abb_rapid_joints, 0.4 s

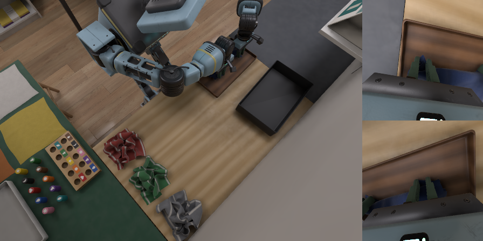R joints 130 -12 -99 82 -90 81 -83, 441 152 20, 14 1 -99, -5 -100 -1, 17. L joints 125 74 -95 130 82 -83 56, 427 325 20, 13 0 -99, -1 -100 0, 18. Torso joints 307. Base. Camera 721 -421 1004, -23 23 -94, 70 71 0
T_ROB_R: MoveAbsJ [129.8,-12.2,-99.0,81.7,-90.2,80.9,-83.3], vmax, fine, tool0;
T_ROB_R: g_MoveTo 17.3;
T_ROB_L: MoveAbsJ [125.0,73.8,-94.7,129.5,82.0,-82.7,55.9], vmax, fine, tool0;
T_ROB_L: g_MoveTo 17.5;
Set_torso [307.0];
Set_base [0.0,0.0,0.0];

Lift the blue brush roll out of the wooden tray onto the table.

T_ROB_R: MoveAbsJ [129.5,-12.2,-99.0,81.4,-90.2,80.7,-83.6], vmax, fine, tool0;
T_ROB_R: g_MoveTo 11.6;
T_ROB_L: MoveAbsJ [124.6,73.9,-94.9,129.3,81.7,-82.2,55.7], vmax, fine, tool0;
T_ROB_L: g_MoveTo 12.0;
Set_base [0.0,0.1,0.0];
